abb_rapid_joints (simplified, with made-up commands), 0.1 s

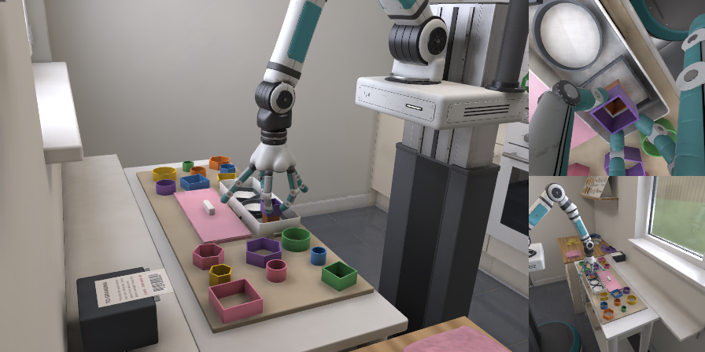R joints -7 40 119 0 21 -82, 494 56 74, 0 0 -100, 2 100 0, 43, tips 0 -29 147, 105 -34 136, 17 24 147, -17 24 146, -107 -35 134. Torso joints 776. Base. Camera 931 947 496, -40 -85 -34, -91 41 2
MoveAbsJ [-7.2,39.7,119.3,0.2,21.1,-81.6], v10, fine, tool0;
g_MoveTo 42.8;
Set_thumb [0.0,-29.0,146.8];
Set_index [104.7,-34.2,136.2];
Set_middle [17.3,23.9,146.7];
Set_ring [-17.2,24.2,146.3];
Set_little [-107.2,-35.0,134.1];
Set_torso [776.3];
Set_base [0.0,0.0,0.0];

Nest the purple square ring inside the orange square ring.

MoveAbsJ [-7.1,41.0,119.0,0.2,20.1,-81.7], v60, fine, tool0;
g_MoveTo 28.0;
Set_thumb [0.0,-25.9,145.4];
Set_index [108.8,-35.5,131.9];
Set_middle [17.0,21.4,145.9];
Set_ring [-16.5,22.5,145.9];
Set_little [-107.7,-34.8,133.6];
Set_base [-0.2,0.0,0.0];
